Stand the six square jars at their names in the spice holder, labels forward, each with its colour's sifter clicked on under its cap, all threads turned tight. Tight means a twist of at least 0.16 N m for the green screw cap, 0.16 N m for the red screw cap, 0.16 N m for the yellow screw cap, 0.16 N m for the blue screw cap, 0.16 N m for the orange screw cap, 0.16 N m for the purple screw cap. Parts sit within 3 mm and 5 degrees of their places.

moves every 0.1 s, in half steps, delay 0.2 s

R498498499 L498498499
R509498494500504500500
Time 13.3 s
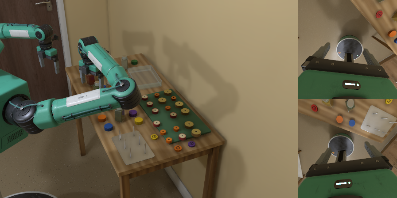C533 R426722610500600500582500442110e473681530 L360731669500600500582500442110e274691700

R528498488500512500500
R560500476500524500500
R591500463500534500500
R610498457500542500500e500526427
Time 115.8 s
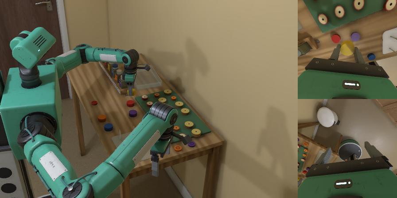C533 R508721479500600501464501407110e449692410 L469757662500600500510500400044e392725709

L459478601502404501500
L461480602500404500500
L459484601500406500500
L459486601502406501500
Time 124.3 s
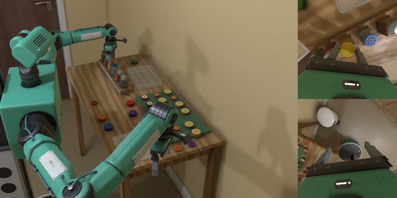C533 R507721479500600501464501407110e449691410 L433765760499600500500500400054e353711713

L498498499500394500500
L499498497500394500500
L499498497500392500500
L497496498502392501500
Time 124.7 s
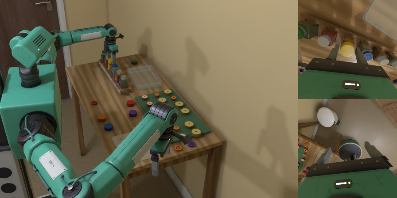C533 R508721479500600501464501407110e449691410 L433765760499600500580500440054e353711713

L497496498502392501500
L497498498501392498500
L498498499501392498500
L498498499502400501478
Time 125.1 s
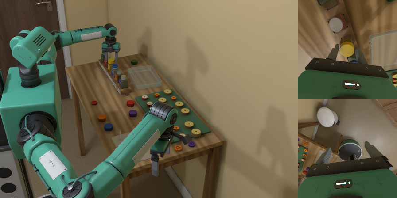C533 R508721479500600501464501407110e449691410 L433765760499600500600501508054e353711713

L499498497500436500500
L498498499501480498500
L497496498500538500500
L497496498500586500500
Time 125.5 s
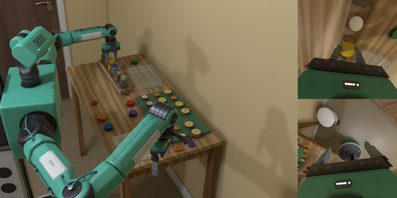C533 R508721479500600501464501407110e449691410 L433765760499600500584501554044e353711713

L498496499500606500500
L498496499500610500500
L498496499500608500500
L498496499500608500500
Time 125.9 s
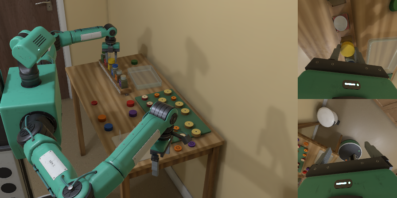C533 R507721479500600501464501407110e449691410 L433765760499600500599501483044e353711713

L498496499500610500500
L498496499500610500500
L499496497500610500500
L498496496500608500500
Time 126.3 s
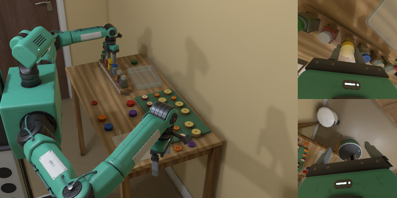C533 R507721479500600501464501407110e449691410 L433765760499600500553500416044e353711713

L497496498500608500500
L498496499499608502500
L498496499499610502500
L497498498500610500500
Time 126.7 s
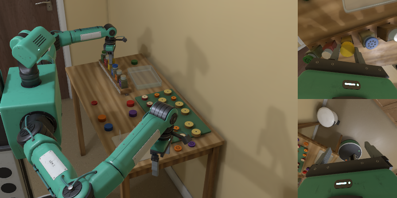C533 R507721479500600501464501407110e449691410 L433765760499600500464500407044e353711713

L497498498500608500500
L497496498500608500500
L497496498500610500500
L497496498500610500500
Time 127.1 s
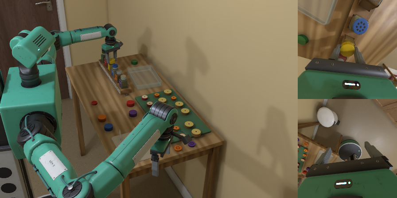C533 R507721479500600501464501407110e449691410 L433765760500600500407500464044e353710713

L498496499500610500500
L498496499499602502500
L499496497502564501500
L497496493500528500500
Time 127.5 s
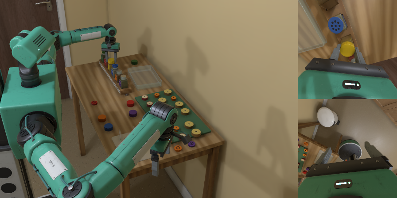C533 R507721479500600501464501407110e449691410 L433765760500600499405500531045e353711713

L496496495
hold
L498496496500506500515
hold
hold
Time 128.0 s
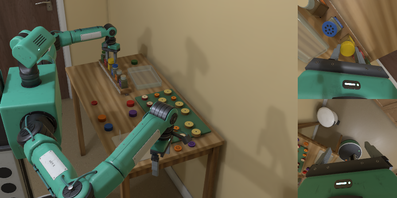C533 R507721479500600501464501407110e449691410 L433765760500600500409500541045e353711713

hold
hold
hold
hold
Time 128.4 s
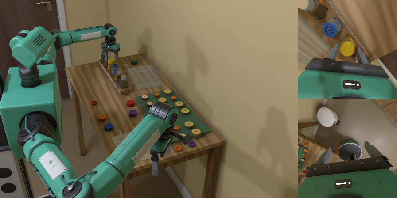C533 R507721479500600501464501407110e449691410 L433765760500600500410500543059e353711713

hold
L499496494
hold
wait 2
L498476499
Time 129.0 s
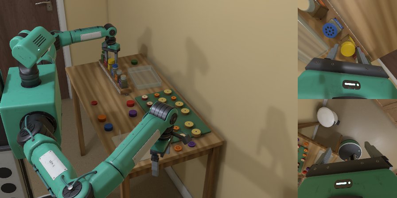C533 R507721479500600501464501407110e449691410 L433765759500600500410500543059e353711713

L501454491500498500497
L518450456500496500500
L540458418500496500500
L554474394500494500500
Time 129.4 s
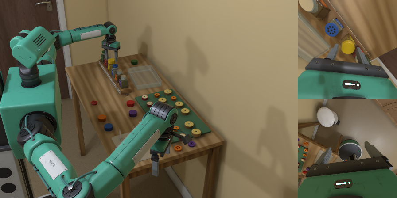C533 R507721479500600501464501407110e449691410 L434759758500600500409500542056e353710713

L558490384500492500500
L559498383500492500500
L557498382500492500500
L557498382497492501500
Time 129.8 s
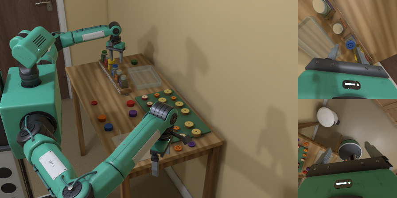C533 R508721479500600501464501407110e449691410 L447754735500600500407500537056e359716713

L559498383498492499500
L560498381498494499500e577542490
L557498382500494500500e583522489
L557498382500492500500e584512488
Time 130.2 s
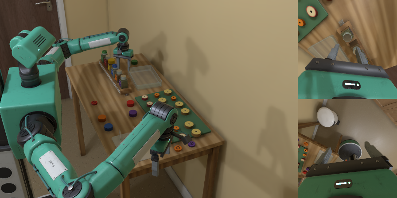C533 R508721479500600501464501407110e449691410 L460755709500600500405500532056e373726712

L557498382498492499500e585498486
L559498383498492499500e587488483
L559500383498492499500e595486475
L558502384498492499500e598492468
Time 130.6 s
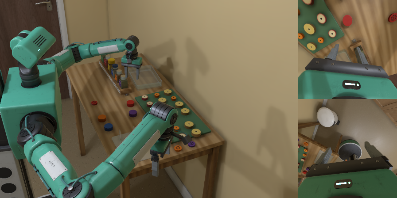C533 R508721479500600501464501407110e449691410 L474754683500600500403500526056e392726709

L558502384498492499500e599488462
L558502384500494500500e598486456
L556502383500494500500e600486447
L556506383498492499500e594494441
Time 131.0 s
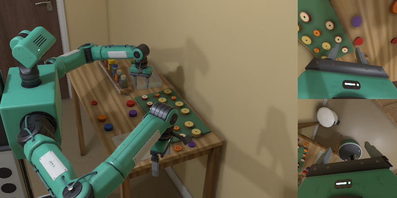C533 R508722479500600501464501407110e449691410 L488755657500600500402500520056e413723701

L558508384498492499500
L558510387498492499500
L558510384498492499500
L557512386500492500500
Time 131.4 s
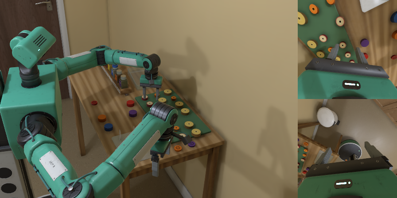C533 R508721478500600501464501407110e449691410 L502757631499600500401499514056e434723686

L557516386501494498500
L558520387499494497500e565504402
L557526389498492499500e559502397
L555534392499492497500e551508394
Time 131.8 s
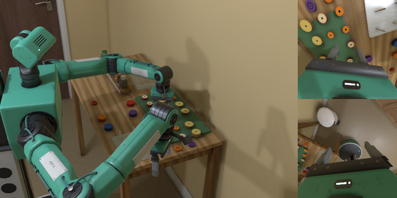C533 R508722478500600501464501407110e449691409 L516761606499600500400499509056e451724665

L553542395499494497500e543512391
L546554413499494497500e531516402
L534562433
L518554464498498499500
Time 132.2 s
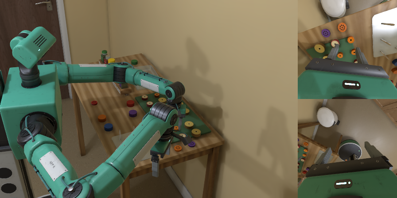C533 R508722478500600501464501407110e449691410 L528769582499600500400499503056e461726642

L506538487
L502520501
hold
hold
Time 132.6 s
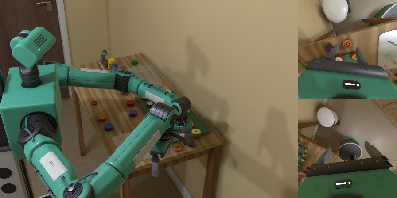C533 R508722478500600501464501407110e449691410 L532780574499600500400499502056e462730636

hold
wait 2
L497498505
hold
hold
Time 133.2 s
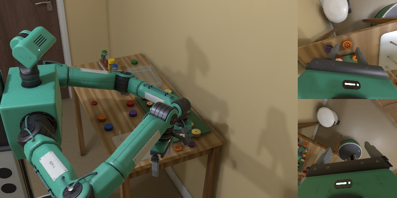C533 R508722478500600501464501407110e449691409 L532780575500600500400500502056e462730636

hold
Re505510503 L496516502500490500500
L497532505500482500500
L497536505500488500500
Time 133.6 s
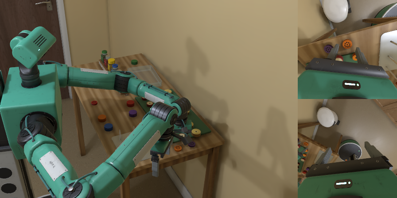C533 R508721478500600501464501407110e449692410 L532781575500600500400500501056e462732636

L499526502
L497518501
L497508501
hold
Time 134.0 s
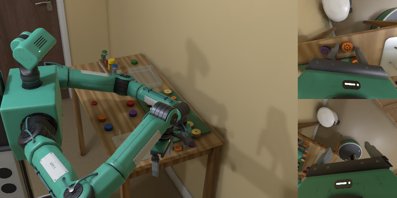C533 R508721478500600501464501407110e449692410 L532788575499600500400499493056e461735636

hold
L499498502500500500468
hold
hold
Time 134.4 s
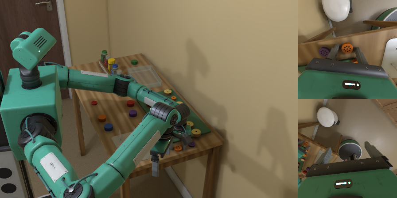C533 R508722478500600501464501407110e449692410 L532789575499600500400499493056e461736636

hold
hold
hold
L495478504
L492454512500496500500
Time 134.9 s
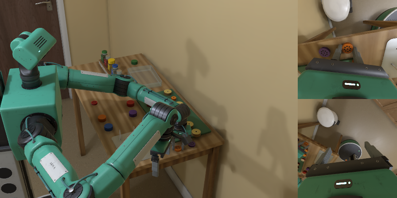C533 R508722478500600501464501407110e449692410 L532789575499600500400499493035e461736636

L484428530500488500500
L472412551500482500500
L459414576500474500500e483468578
L452428591500468500500
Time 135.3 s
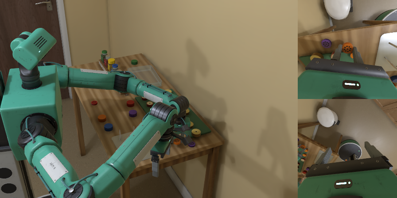C533 R508722478500600501464501407110e449692410 L528773583500600500401500483035e460731644

L447440602499464502500
L443452604499462502500e455472597
L441462607501460503500e447466597
L441466610501460503500e442472591
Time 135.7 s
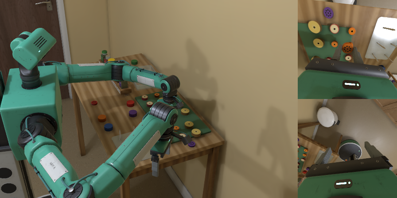C533 R508722478500600501464501407110e449692410 L518761602501600500408501460035e451725665

L440472612499460502500e432468592
L442476613499460502500e426470585
L439478613501460503500
L439482613502458501500
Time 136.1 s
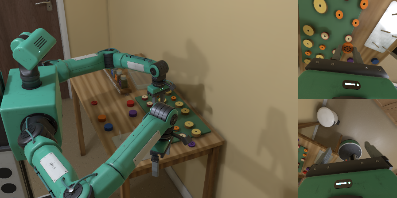C533 R508721478500600501464501407110e449692410 L505755626500600500425500434035e436719686

L442484613500458500500
L442486613499460502500
L440490612501460503500
L441490610502460501500e410488545
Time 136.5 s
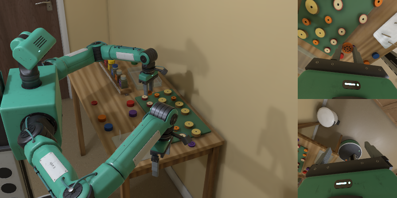C533 R508721478500600501464501407110e449692410 L492751651500600499449500414035e416718701

L442490613500460500500e407486540
L441490610500460500500e412488532
L441494610502460501500e414492526
L443494611502458501500e415488521
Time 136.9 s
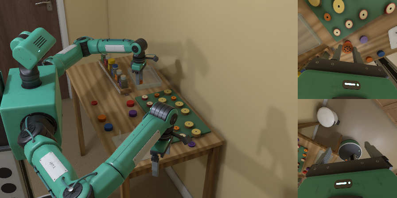C533 R507721479500600501464501407110e449692410 L478750676500600499478499402035e394715710

L443496611500458500500
L441496610500460500500
L439498609502460501500
L441496610502460501500
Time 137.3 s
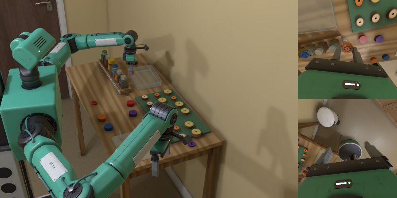C533 R507721479500600501464501407110e449693410 L464749703499600499513499401035e375713714

L448498600502464501500
L455498586503468499500
L468498560503478499500
L478498536500486500500
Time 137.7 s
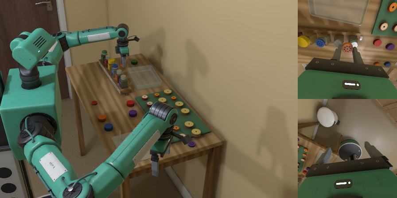C533 R507721479500600501464501407110e449693410 L453749724499600500539500408035e363711714

L490498515
hold
hold
hold
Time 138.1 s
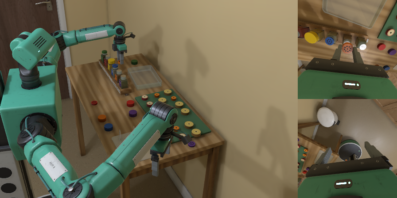C533 R508721479500600501464501407110e449693410 L451749727499600499543500410035e361711714

hold
L499498497
L499498494
hold
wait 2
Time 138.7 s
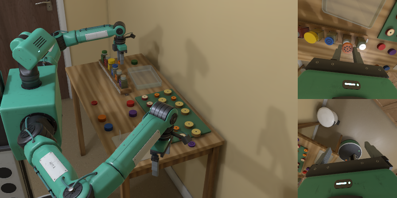C533 R507721479500600501464501407110e449693410 L451749727499600499543500410035e361711714

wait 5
L488514496
L480530494
L480542494
L486548495
L494542498
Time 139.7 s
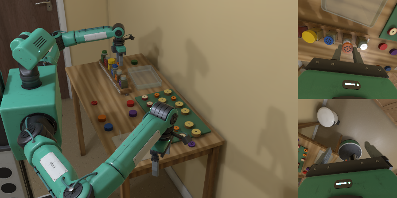C533 R507721479500600501464501407110e449693410 L449754726499600500543500410035e357711713

L498532499
L499526497
L497524498
L498526499
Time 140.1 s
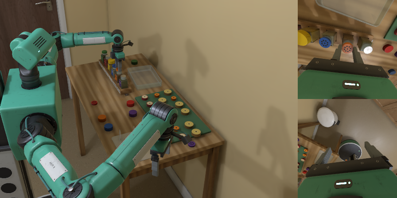C533 R508721479500600501464501407110e449693410 L448763726499600500543500410035e356711713

L497532498
L497536498
L497530498
L497506498
